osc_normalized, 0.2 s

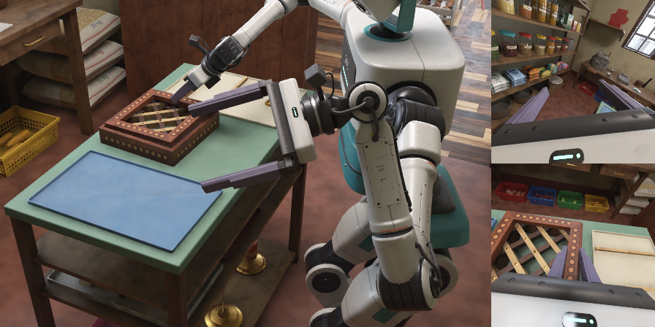R 572 -401 83, 60 -34 -73, -46 -89 3, 29. L 425 425 440, 95 8 -29, 20 -88 44, 128. Base. Camera 349 1237 967, 1 -82 -57, -100 -2 1

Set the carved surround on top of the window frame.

[0.021, 0.006, -0.006, 0.000, 0.000, 0.000, 0.70, 0.000, 0.000, 0.000, 0.000, 0.000, 0.000, -1.00, 0.000, 0.000, 0.000]
